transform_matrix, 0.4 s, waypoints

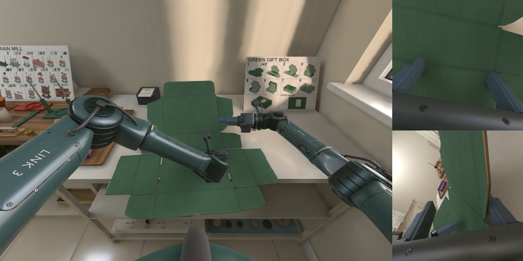R 636 -111 104, 21 96 -15, 68 -26 -69, 74. L 546 -51 18, 83 0 -56, 0 -100 0, 100. Base. Head 0 39. Camera 114 0 477, 78 0 -63, 0 -100 0
right matrix: 0.701 0.680 0.214 0.636 -0.044 -0.259 0.965 -0.111 0.711 -0.686 -0.152 0.104; gripper: 0.074
left matrix: 0.557 0.000 0.830 0.546 0.001 -1.000 0.000 -0.051 0.830 0.001 -0.557 0.018; gripper: 0.100
base: 0.000 0.000 0.000
head: -0.001 0.681

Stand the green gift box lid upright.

right matrix: 0.439 0.886 0.149 0.606 0.012 -0.172 0.985 -0.115 0.899 -0.430 -0.086 0.114; gripper: 0.051
left matrix: 0.578 0.000 0.816 0.544 0.001 -1.000 -0.001 -0.049 0.816 0.002 -0.578 0.009
head: -0.002 0.681
